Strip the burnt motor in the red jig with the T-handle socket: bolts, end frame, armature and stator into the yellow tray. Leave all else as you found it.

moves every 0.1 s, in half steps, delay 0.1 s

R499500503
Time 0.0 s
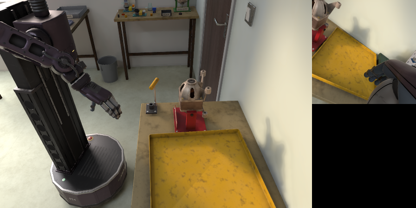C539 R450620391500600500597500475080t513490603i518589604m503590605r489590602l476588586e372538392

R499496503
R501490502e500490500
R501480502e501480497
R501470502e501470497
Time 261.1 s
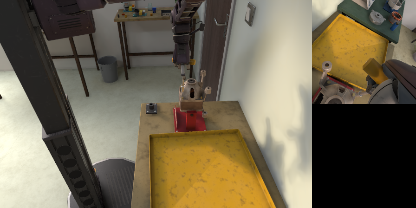C539 R525612444525593527466534413055t511489603i517534554m503580605r492529551l483527550e519523402

R488466492498612500500e499488482
R480474499500614500500e499492482
R467486508500614500500e499502480
R460494513500614500500e499512472
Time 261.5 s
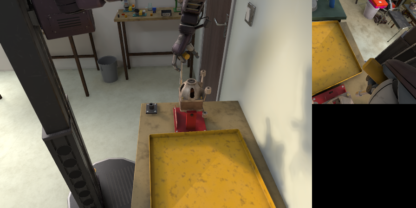C539 R523606442536593499412534467055t511489603i517534554m503580605r492529551l483527550e519522398

R452500518500614502500e499510472
R449502521500614502500e498500476
R445502524498612500500e497508470
R444502528500612500500e497506470
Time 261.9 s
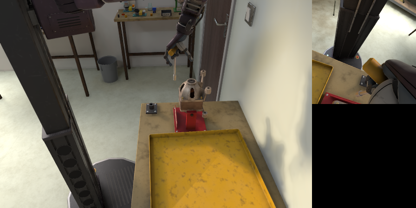C539 R513606445523593472416534543055t511489603i517534554m503580605r492529551l483527550e518523393

R445502532502608500500e497492484
R449502533500602500500e498478502
R451502535500596502500e500498498
R452500537500594502500e501540482
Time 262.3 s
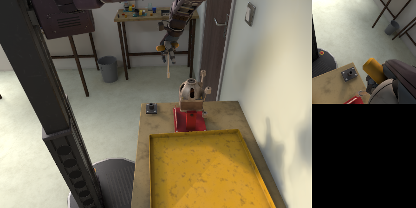C539 R502606451498593464471534589055t511489603i517534554m503580605r492529551l483527550e518522392

R454504538500594502500
R458510542502598500500
R459518546502602498500e499586518
R462534549500600500500
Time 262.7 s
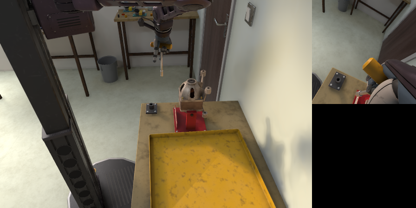C539 R492608460474593475535534587055t511489603i517534554m503580605r492529551l483527550e518536394

R466554549500596500500e490594559
R470574548500590498500e488570581
R471588546500584498500e482554596
R473596543500580498500e475548600
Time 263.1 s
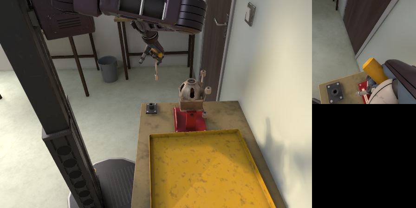C539 R485621471464593496583534545055t511489603i517534554m503580605r492529551l483527550e516552410

R476594539502576498500e463562581
R479592532502568498500e455578555
R484586525500558500500e451578535
R489576518500544500500e453566524
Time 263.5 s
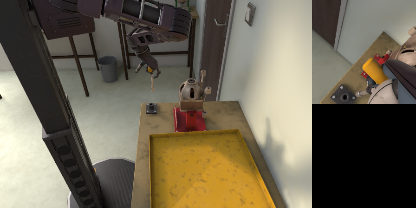C539 R480641479467593515594534497055t511489603i517534554m503580605r492529551l483527550e506567423

R492564514500528498500
R495550507500514498500
R498536502
R498522500
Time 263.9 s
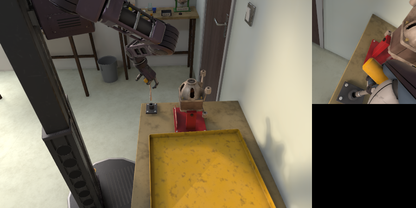C539 R479654482470593521592534480055t511489603i517534554m503580605r492529551l483527550e500576425

R498514500
hold
hold
hold
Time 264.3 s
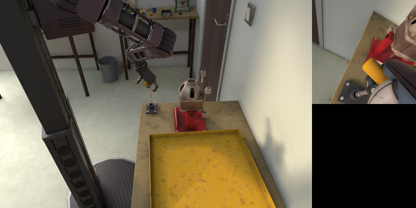C539 R479657482471593521592533480055t511489603i517534554m503580605r492529551l483527550e499577425

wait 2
R500500500
hold
R500498500
R500498500
hold
R498500500
R498504500
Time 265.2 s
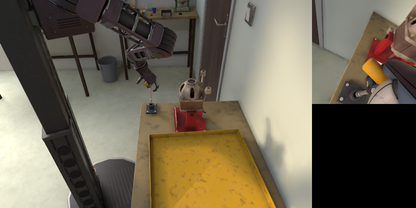C539 R479657481471593521592533480055t511489603i517534554m503580605r492529551l483527550e499577425

R498508500
R498512500
R498514500
R496514501500502500500
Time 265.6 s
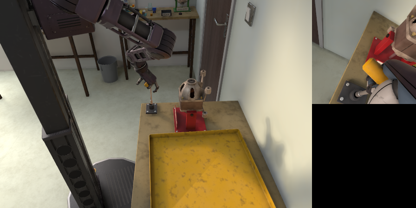C539 R479659481471593521592533480055t511489603i517534554m503580605r492529551l483527550e498578425

R498512500
R498508500
R498506500
hold
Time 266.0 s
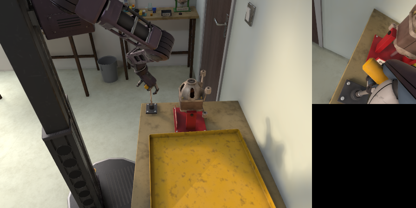C539 R479662481471593521592534479055t511489603i517534554m503580605r492529551l483527550e497579425

hold
R498500502
R498506502
R498514500
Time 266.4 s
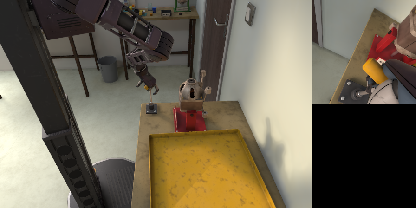C539 R479663481471593521592533479055t511489603i517534554m503580605r492529551l483527550e496580425

R498518500
R500518500
hold
R498504500
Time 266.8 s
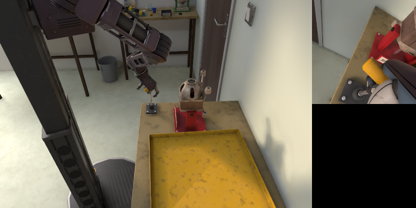C539 R479666481471593521592533479055t511489603i517534554m503580605r492529551l483527550e495581426

R498500502
hold
Ri501501499r500501499
Ri500501500r500501500
R498500500t500499500i500501500m500501500l500500501
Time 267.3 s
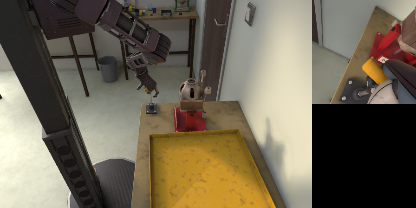C539 R479666481471593521592533479055t511489603i517534555m503580605r492529551l483527551e495582426

Rt500497499i500501500m500504500r499502500l499501501
Rt500496498i500502501m500506500r499502500
Rt501499500i501506530m500508500r498513531l499507526
Ri501531549r497555549l498539541
Rt501502501i502555542r498564541l498561528
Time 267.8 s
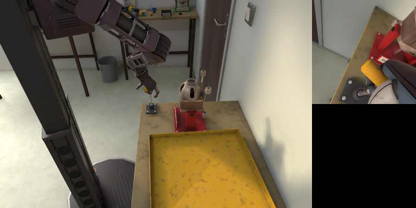C539 R479666481471593521592533479064t512487602i518538587m503589606r490541586l482535580e494582426

Rt501502501i500542520r497545517l496551507
Rt500502501i499524500r501516500l496519496
Ri499508498l497506497
R500496500i500506498r501502500l498504498
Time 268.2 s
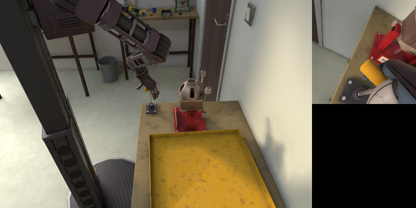C539 R479666481471593521592533479080t512489603i518583606m503589605r489588602l478583588e494582426

R502494500
R506488497i500503499
R508484497i500503499l500501500
R509478494
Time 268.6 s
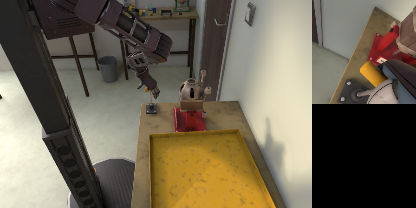C539 R480664481471593521592534479080t512489603i518588605m503589605r489590602l477587586e496580425

R513470492
R518454489
R522440488r500501500e537460481
R524432486e541454479
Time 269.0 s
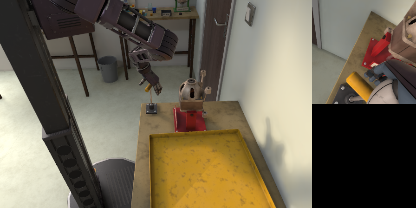C539 R484654478471593521592533479080t512489603i518589604m503589605r489590602l477588586e502575421

R524432484e536456475
R518446487e527464481
R511464494e521466494
R504484497e511480502
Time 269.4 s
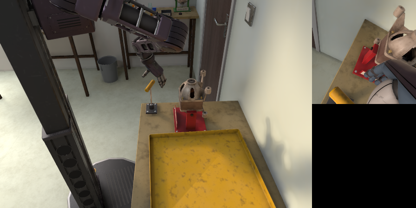C539 R489643475471593521592533479080t512489603i518589604m503589605r489591602l477588586e508566417

hold
hold
R498500502
hold
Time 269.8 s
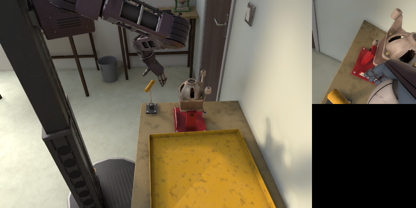C539 R489642475471593521592533479080t512489603i518589604m503589605r489591602l477588586e509565417

hold
hold
R496500503
hold
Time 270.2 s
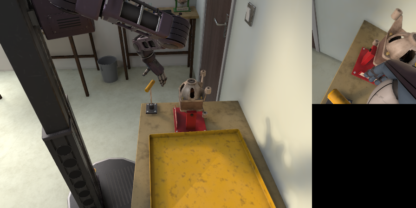C539 R489642476471593521592533479080t512489603i518589604m503589605r489591602l477588586e509565418

hold
hold
hold
hold
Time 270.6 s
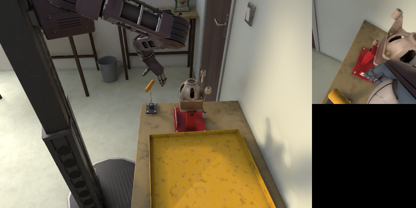C539 R489642476471593521592533479080t512489603i518589604m503589605r489591602l477588586e509566418

hold
hold
hold
hold
hold
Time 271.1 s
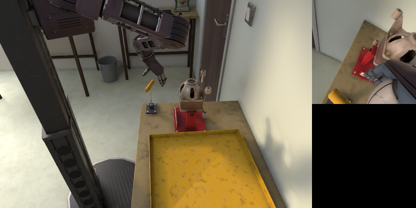C539 R489642476471593521592533479080t512489603i518589604m503589605r489591602l477588586e509566418

Ri499500500m500488500r500494501
Ri497500500m500465491r500471498l501485505
Ri496500500m501453471r501448478l504459500
Ri496500500m502463460r502454460l506448478
Rm502483468r500476460l504464462
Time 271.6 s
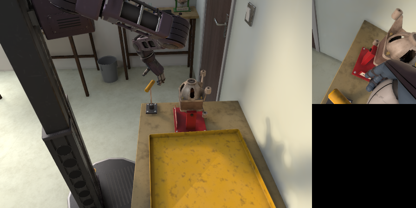C539 R489642476471593521592533479065t512489603i514589604m504546587r492547591l479557590e509566418

Rm501496485r500494477
Rm500499495r501499493l500499483
Rr501500498
R500498500500498500500t500508501i500493500r501500496l501500497
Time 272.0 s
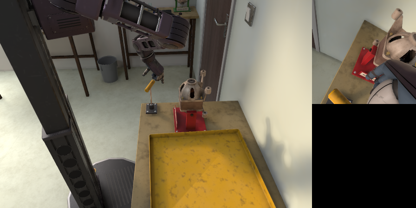C539 R489642476471593521592533479060t512489603i513587604m505537563r491533559l482532552e509566418

R502498500496492499500t500511497i500488494
R508496501491484497500t500512494i500487490r500500498
R513492502485476494500t500512488i500489487
R518488501481468493500t501512489i501490492
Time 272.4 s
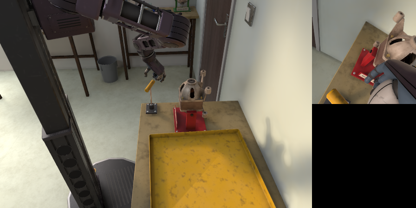C539 R490642475471594515594531485040t513502600i513573597m505537563r492534556l483532550e510563420

R522488500478464490500t501512493i501490497
R522488498478462488500t501510497i501490499e506464534
R524486498478460488500t501512499i501489500
R524486500477460486500t500502499i500499499
